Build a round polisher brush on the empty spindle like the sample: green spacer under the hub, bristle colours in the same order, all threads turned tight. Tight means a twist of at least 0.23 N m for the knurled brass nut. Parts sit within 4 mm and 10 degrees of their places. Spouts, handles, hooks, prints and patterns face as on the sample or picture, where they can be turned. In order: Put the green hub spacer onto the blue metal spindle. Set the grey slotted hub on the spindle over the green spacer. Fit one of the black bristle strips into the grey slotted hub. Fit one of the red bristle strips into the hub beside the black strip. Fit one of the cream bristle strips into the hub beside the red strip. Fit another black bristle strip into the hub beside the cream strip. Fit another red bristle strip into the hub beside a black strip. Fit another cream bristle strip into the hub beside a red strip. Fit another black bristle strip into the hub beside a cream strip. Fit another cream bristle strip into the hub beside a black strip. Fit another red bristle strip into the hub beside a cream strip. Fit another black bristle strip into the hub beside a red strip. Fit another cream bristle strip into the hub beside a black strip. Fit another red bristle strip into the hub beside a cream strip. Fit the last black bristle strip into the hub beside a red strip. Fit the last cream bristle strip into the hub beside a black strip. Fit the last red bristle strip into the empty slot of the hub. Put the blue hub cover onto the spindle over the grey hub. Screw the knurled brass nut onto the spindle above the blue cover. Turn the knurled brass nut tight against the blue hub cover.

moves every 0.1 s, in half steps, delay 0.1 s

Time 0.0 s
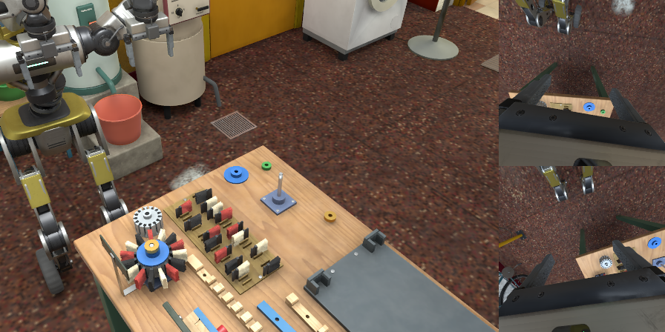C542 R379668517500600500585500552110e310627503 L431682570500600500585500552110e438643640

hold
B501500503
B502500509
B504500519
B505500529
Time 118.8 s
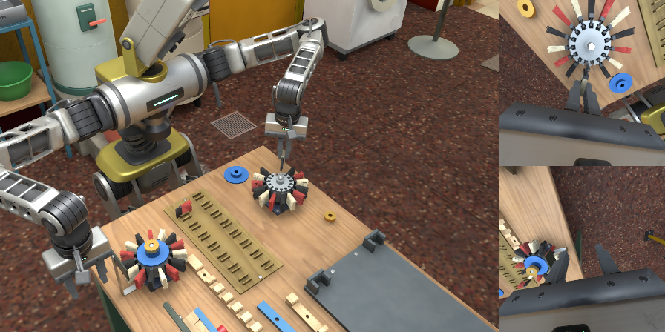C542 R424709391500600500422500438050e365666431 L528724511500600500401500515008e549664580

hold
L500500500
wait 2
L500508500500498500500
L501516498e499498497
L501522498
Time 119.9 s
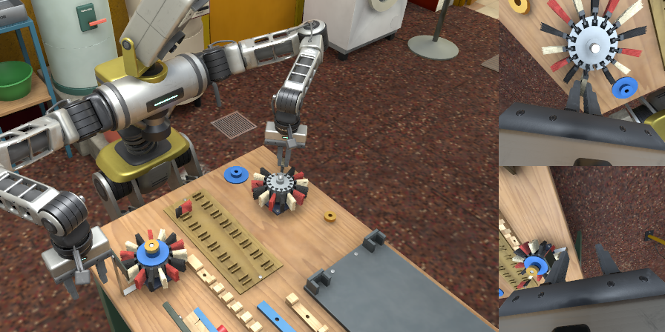C542 R424709391500600500422500438050e365666431 L529733511500600500401500514008e550666579

L498522499
L500510500
L500504500
hold
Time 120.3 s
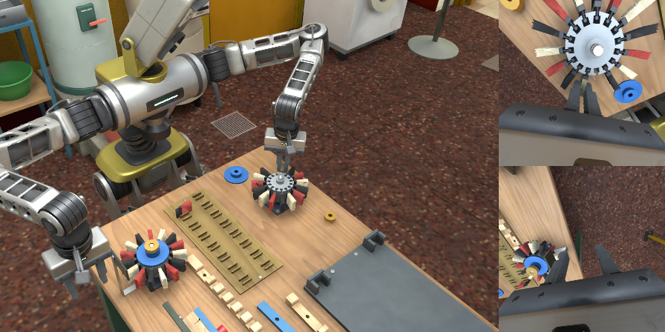C542 R424709391500600500422500438050e365666431 L528736511500600500401500514008e550668579

L500500500
L500500500500500500510
L500500500500500500507
hold
hold
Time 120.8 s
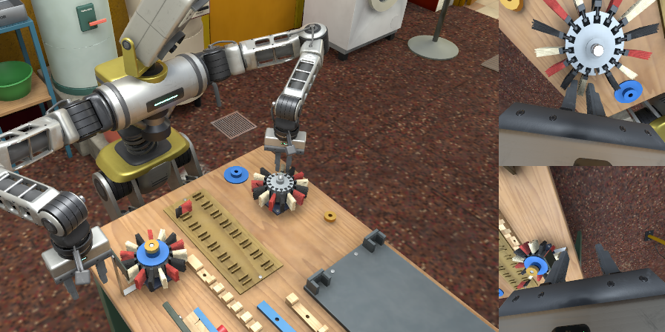C542 R424709391500600500422500438050e365666431 L528736511500600500401500514015e550668579

L500498500
L500486500
L500470500
L494448498
L483432493500504500503
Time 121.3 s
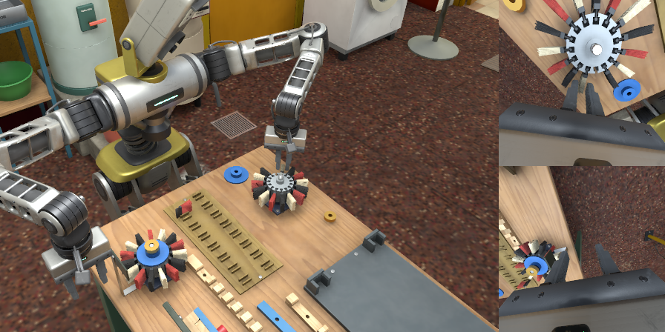C542 R424709391500600500422500438050e365666431 L528732511500600500401500514015e550666579

L453448480501514498500e492462465
L425476468501524498500e493462437
L405502458500528500500e491472414
L397518456499530502500e487480403
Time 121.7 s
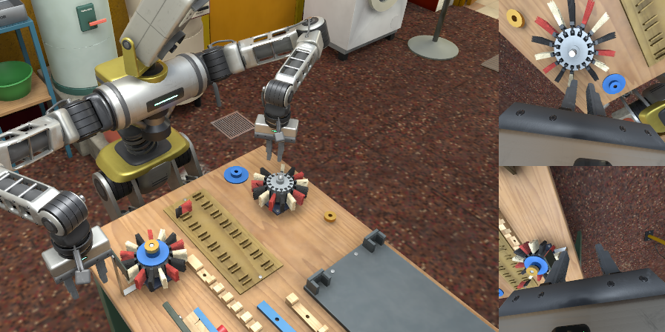C542 R424709391500600500422500438050e365666431 L517723506501600500403501526018e548658567

L394526453499532502500
L394524453500534500500
L392524452500534500500
L391524454499532502500
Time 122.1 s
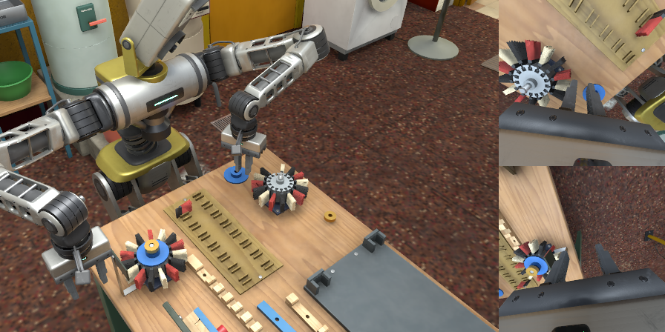C542 R424709391500600500422500438050e365666431 L494728496501600500412501548018e542656543

L391524454499532502500e440504393
L395524454499532502500e431508399
L405526458500528500500e432512412
L419528466500524500500e440518429
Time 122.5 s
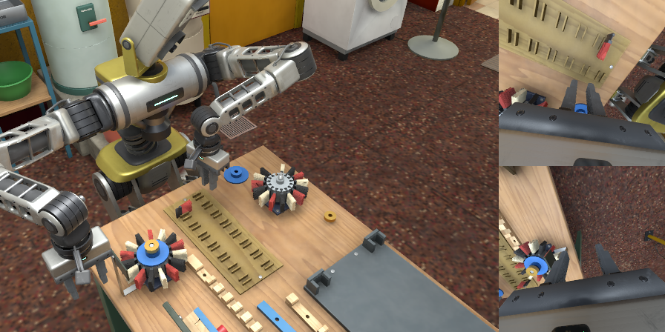C542 R424709391500600500422500438050e365666431 L472733486501600500426500567018e528658521

L447528478499516502500e460518455
L475526490499508502500
L495516497
hold
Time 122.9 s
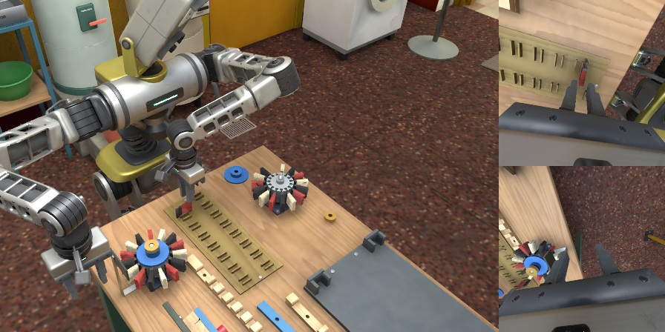C542 R424709391500600500422500438050e365666431 L462739482500600500433500574018e522661515

hold
L500512500
L500524500
L500532500
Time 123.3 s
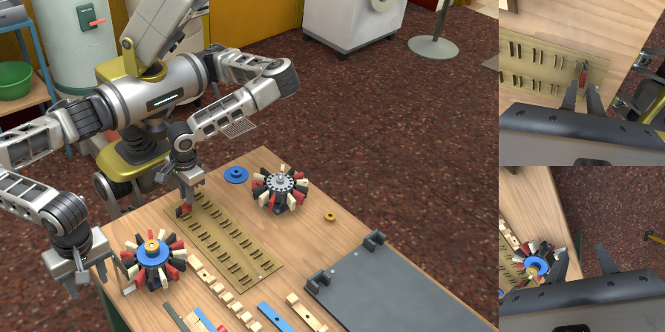C542 R424709391500600500422500438050e365666431 L462740482500600500433500574018e522663514

L500530500
L500520500
L500510500500498500482
hold
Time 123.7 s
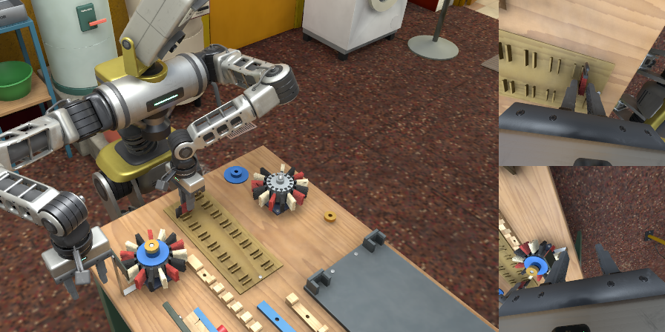C542 R424709391500600500422500438050e365666431 L462746482500600500433500574018e522665513

L500500500500500500500
hold
L500498500
L500488500
L503474502500498500500
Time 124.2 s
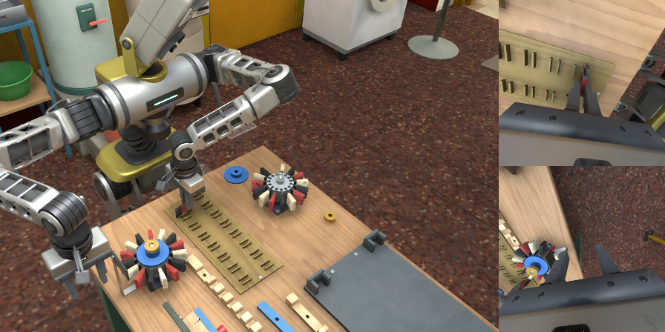C542 R424709391500600500422500438050e365666431 L462745482500600500433500574008e522664513

L524458512500488500500
L547450523500476500500
L574450534500462500500
L592456542500450500500
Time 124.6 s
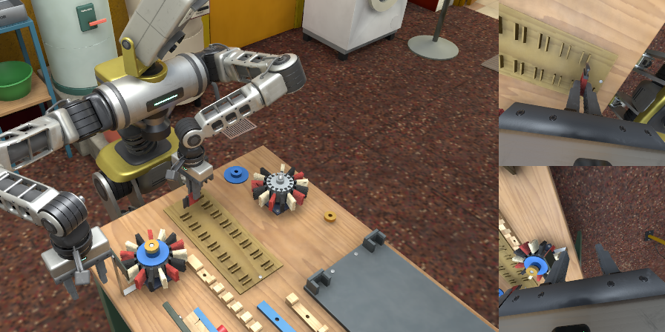C542 R424709391500600500422500438050e365666431 L471735487500600500421500562008e530659523

L601460548500446500500
L602464549503446499500e556478609
L602466549503446499500e545482614
L604466550501444498500
